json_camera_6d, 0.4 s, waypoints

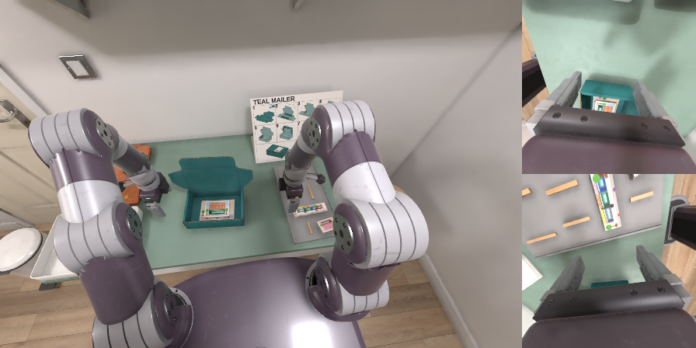R 106 88 816, -1 58 81, 12 81 -58, 94. L -361 102 808, 0 58 81, -4 -81 58, 94. Base. Head -10 54. Camera 841, 0 -58 -81
{"right": {"position": [0.106, 0.088, 0.816], "rotation": [0.993, -0.091, 0.075, 0.117, 0.808, -0.577], "gripper": 0.094}, "left": {"position": [-0.361, 0.102, 0.808], "rotation": [-0.999, 0.035, -0.023, -0.042, -0.811, 0.583], "gripper": 0.094}, "base": [0.000, 0.000, 0.000], "head": [-0.174, 0.950]}

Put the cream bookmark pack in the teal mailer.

{"right": {"position": [0.203, 0.086, 0.813], "rotation": [0.983, -0.147, 0.109, 0.183, 0.799, -0.573], "gripper": 0.094}, "left": {"position": [-0.360, 0.102, 0.807], "rotation": [-0.999, 0.035, -0.024, -0.042, -0.811, 0.583], "gripper": 0.094}, "base": [0.000, 0.000, 0.000], "head": [-0.173, 0.950]}
